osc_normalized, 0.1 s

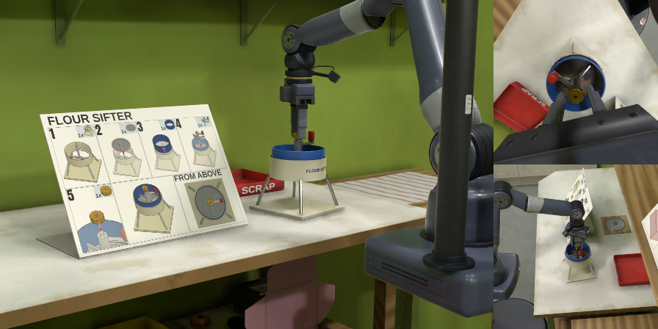R 513 98 193, 0 -1 -100, -96 29 0, 42. Base. Camera -968 1071 408, 86 -48 -16, -49 -87 1

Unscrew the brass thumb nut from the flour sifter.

[0.000, -0.001, -0.004, 0.000, 0.000, 0.000, 0.96, 0.000, 0.000, 0.000]
